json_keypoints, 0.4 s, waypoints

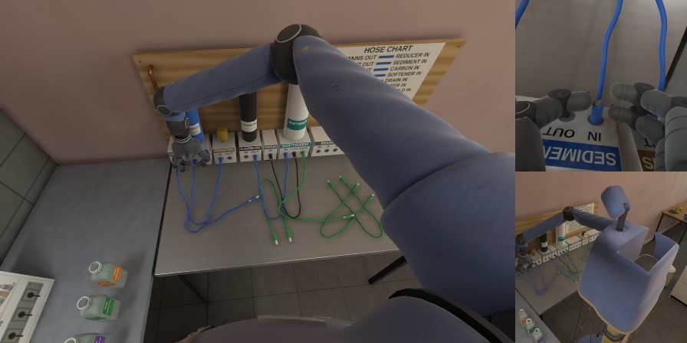R 828 160 93, 7 -1 -100, -3 100 -1, 20, tips 0 -22 159, 15 20 160, -15 20 160. Base. Head -9 51. Camera 135 -14 883, 62 -10 -78, -16 -99 0
{"arm": {"points": [820.1, 160.7, 213.1, 828.7, 140.2, 93.5, 827.5, 179.9, 93.2], "thumb": [0.0, -22.4, 158.8], "index": [15.2, 19.7, 159.9], "middle": [-15.2, 19.8, 160.0]}, "base": [0.0, 0.0, 0.000], "head": [-0.157, 0.891]}

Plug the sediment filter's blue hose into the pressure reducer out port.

{"arm": {"points": [794.8, 143.6, 247.5, 801.3, 120.1, 127.9, 804.3, 164.7, 127.7], "thumb": [0.0, -24.6, 158.6], "index": [15.2, 22.6, 159.9], "middle": [-15.2, 22.8, 160.0]}, "base": [0.1, 0.0, 0.000], "head": [-0.156, 0.891]}
